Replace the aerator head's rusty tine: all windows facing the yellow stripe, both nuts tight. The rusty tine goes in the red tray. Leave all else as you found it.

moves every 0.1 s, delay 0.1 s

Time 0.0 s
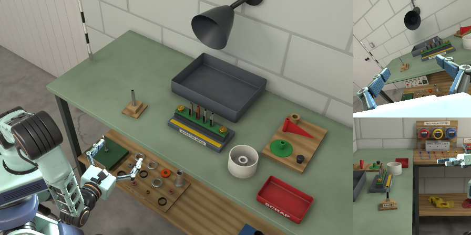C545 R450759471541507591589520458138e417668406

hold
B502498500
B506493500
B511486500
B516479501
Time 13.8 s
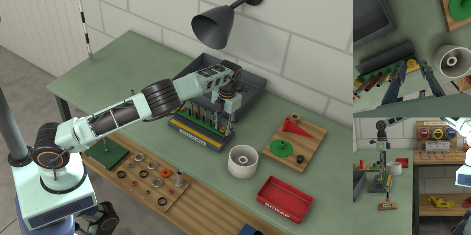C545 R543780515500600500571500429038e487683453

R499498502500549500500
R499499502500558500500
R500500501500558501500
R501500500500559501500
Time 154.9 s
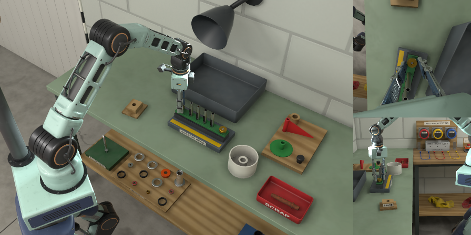C545 R502779546501600500505500600038e451661494

R500500500500442500500
R500500500500441500500
R500500500500442500500
R501500500500442500500
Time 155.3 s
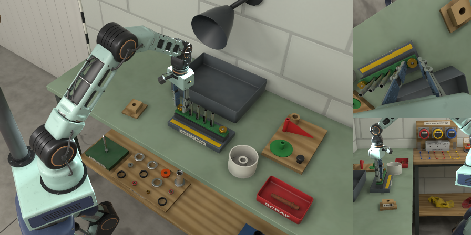C545 R502779546500600500426500567038e457661489

R500501500500442500500
R499501500500441500500
R499500500500441500500
R500500500500441500500
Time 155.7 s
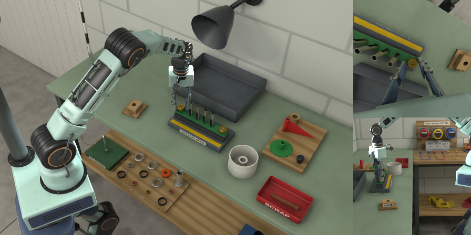C545 R502779546500600500401500484038e463663483

R500500500500441499500
R500501500500441500500
R500500500500442500500
R500500500500442500500
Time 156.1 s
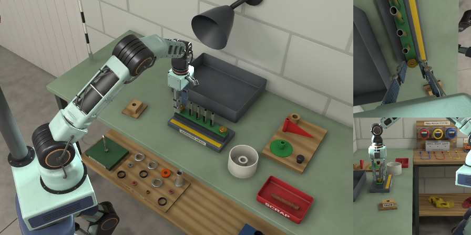C545 R502779546500600500451500413038e468666479

R500500500500441500500e515511487
R500500500500442500500
R500501500500442500500
R499501500500441500500
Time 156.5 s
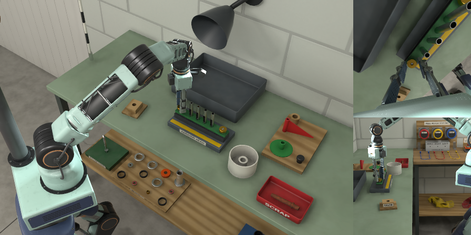C545 R502779546500600500537500407038e475670474

R500500500501446500484
R500500500501466500500
R500500500500488500500
hold
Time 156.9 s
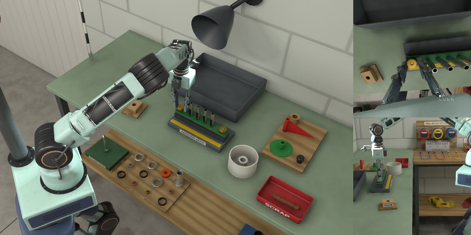C545 R502779546500600500590500456030e479674470

hold
hold
R500500499500504500504
R500500499500525500500
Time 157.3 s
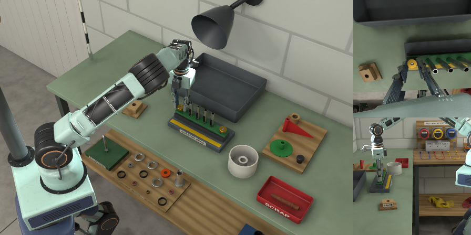C545 R502779546500600500590500457029e479675470

R500500499500547500500
R500500500500557500500
R500500500499560500500
R500500500499559500500
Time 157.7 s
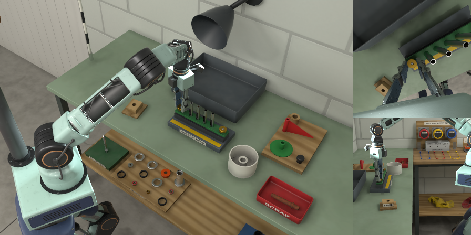C545 R502779546500600500552500414029e475671473

R500500500500558500500
R501500500500559500500
R501500500500559500500e490494510
R501500500500559500500
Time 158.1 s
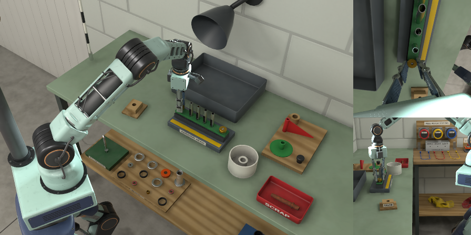C545 R502779546500600500466500406029e469666478

R501500500500558500500
R501500500500559500500
R501500500500559500500
R501500500500559501500
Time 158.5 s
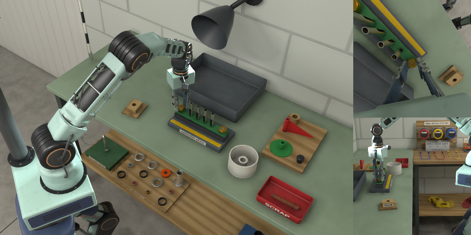C545 R502779546500600501405500468029e464663482

R501500500500559501500
R501500500500559500500
R501500500500558500500
R501500500500558500500
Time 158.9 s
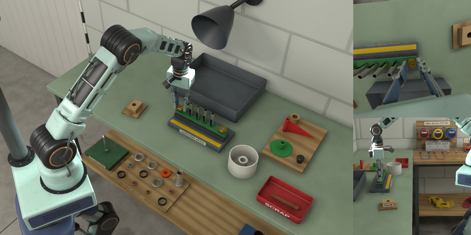C545 R502779546500600501416500554029e458662487

R501500500500559500500
R501500500500560500500
R501500500500559500500
R501500500500558500500
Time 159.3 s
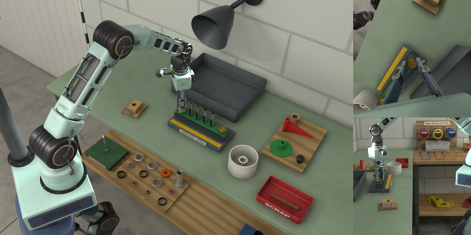C545 R502779546500600500490500599029e452661493

R501500500500559500500
R501500499500560500500
R501500499500559499500
R501500499499559499500
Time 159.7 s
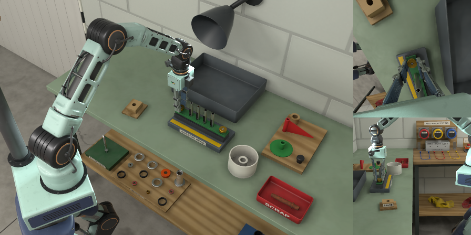C545 R502779546499600500571500571029e447662498

R501500499500558500500
R501499499500559500500
R501499499500559500500
R501499499499560500500
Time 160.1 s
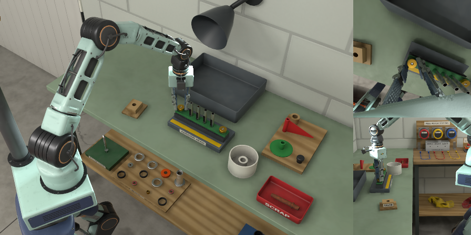C545 R502779546500600501599501490029e441663504

R501499499499555500510
R501499499500533499509
R500500499500512499500
hold
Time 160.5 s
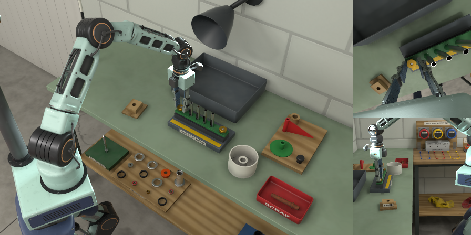C545 R503779546500600500566500425038e436666508

hold
hold
hold
hold
R500500500500475500500
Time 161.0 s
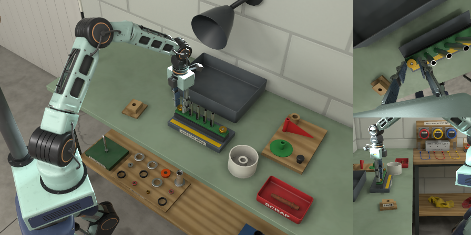C545 R502779546500600500565500424038e436666508

R500500500499450500500
R501500500499442500500
R500500500500442500500
R500500500500442500500
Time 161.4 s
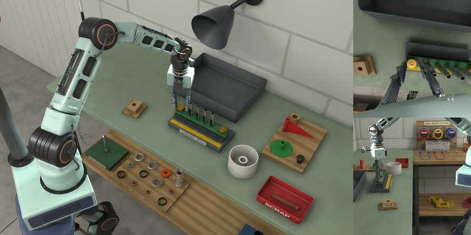C545 R502779546500600500599500485038e440664505

R500499500500442500500
R500499500500441500500
R500500500499441500500
R500501500499441500500
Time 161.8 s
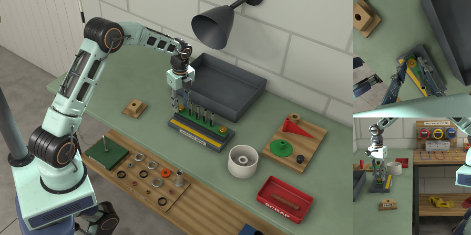C545 R502779546501600500574500567038e445662499

R500500500500442500500
R500500500500442501500
R500500500500442500500
R500500500500441500500
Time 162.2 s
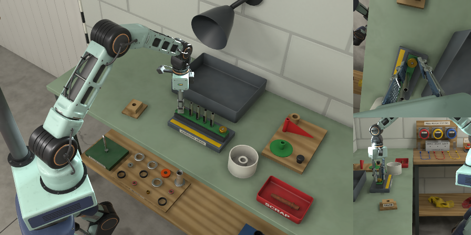C545 R502779546500600500494500600038e451661494

R500499500500442500500
R500500500499441500500
R500501500499441500500
R500500500500442500500
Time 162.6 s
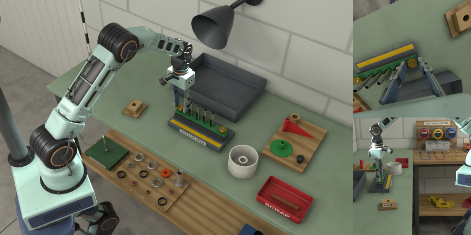C545 R502779546500600500418500558038e457662489

R500500500500442500500
R500501500500441500500
R500501500500441500500e517507485
R500500500500441500500
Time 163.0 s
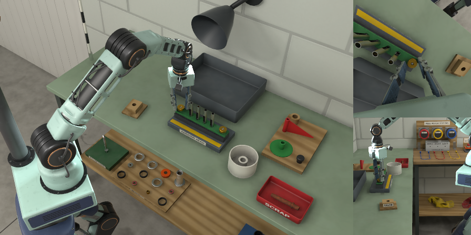C545 R502779546500600500404500473038e462663484

R500500500500441500500
R500500500500442500500
R500500500500442500500
R500500499500442500500
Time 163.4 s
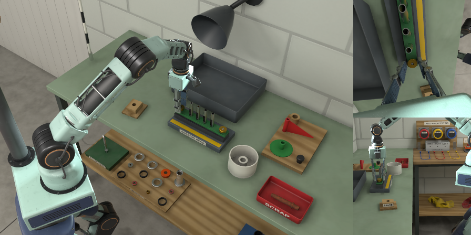C545 R502779546500600500461500408038e469666478

R500500500500442500500
R500501500500442500500
R500501500500442500500
R500500500500441500500
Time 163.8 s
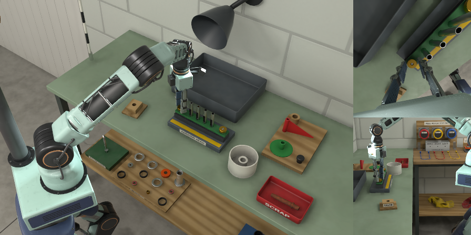C545 R502779546500600500547500412038e475671474

R500500500501445500484
R500500500501466500500
R499500500500489500500
hold
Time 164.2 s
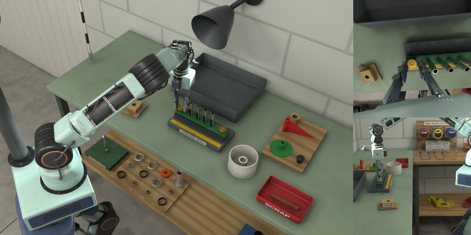C545 R502779546500600500590500457029e479675470

R501500499500504500500
R501500499500525500500
R500500500500547500500
R501500500500557500500
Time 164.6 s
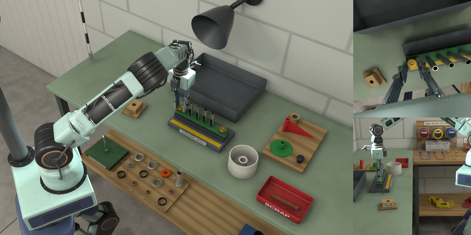C545 R502779546499600500577501436028e478674471

R501500500499559500500
R501500500499559500500e489491510
R501500500500559500500
R501500500500558500500
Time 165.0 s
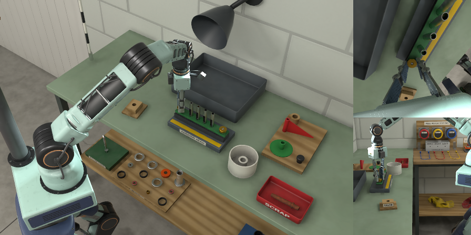C545 R502779546499600500498500400028e473669475

R501500500499559500500
R501500500499559500500
R501500500500560500500
R501500500500559500500
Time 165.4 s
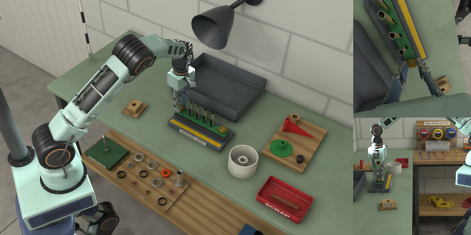C545 R502780546499600501421500439028e467665480

R501500500499558500500
R501500500499558500500
R501500500499559500500
R501500500500559500500
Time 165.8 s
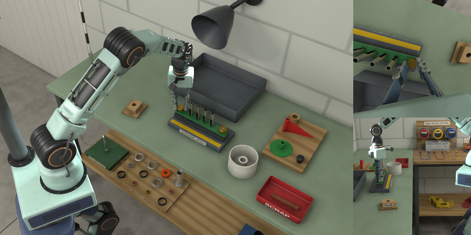C545 R502780546500600500403500523028e461663485

R501500499500559500500
R501500500500558500500
R501500500500560500500
R501499500500560500500
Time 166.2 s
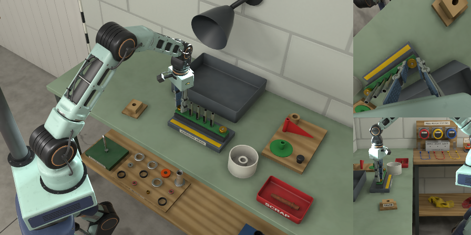C545 R502780546500600500457500590028e455661490

R501499500500559500500
R501499500500558500500
R501499500500559500500
R501499500500558499500
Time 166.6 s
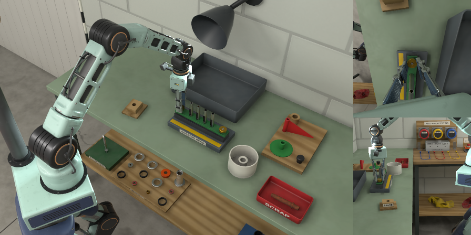C545 R502780546499600500544500590028e449662496

R501499500500558499500
R501499500500558499500
R501499500500559500500
R501499500500559500500
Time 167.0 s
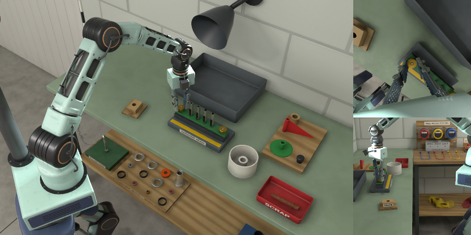C545 R502780546500600500597500523028e444663501

R501499500500559500500
R501499500500559499500
R501499500499554499510
R501499500499534500500
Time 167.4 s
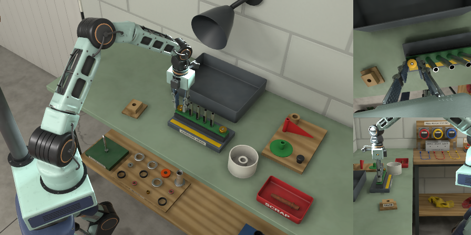C545 R502780546500600500579501439028e438665507

R500500499500512500500
hold
hold
hold
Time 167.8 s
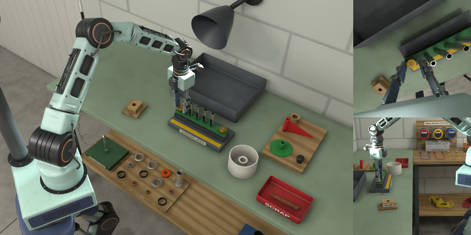C545 R502779546500600500565500424039e436666509

hold
R500500500
hold
R500500500500487500500
R500500500500463500500
R501500500500447500500
